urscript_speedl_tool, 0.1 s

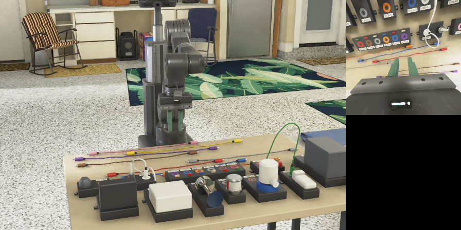R 2 524 1542, -1 100 4, -98 0 -18, 24. Base. Camera 710, 0 30 96, 100 1 0

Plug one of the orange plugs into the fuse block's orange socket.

speedl(in_tool([-0.110, -0.023, 0.019, -0.17, -0.53, -1.18]), a=5)
rq_move(200)
set_base([0.000, 0.000, 0.00])
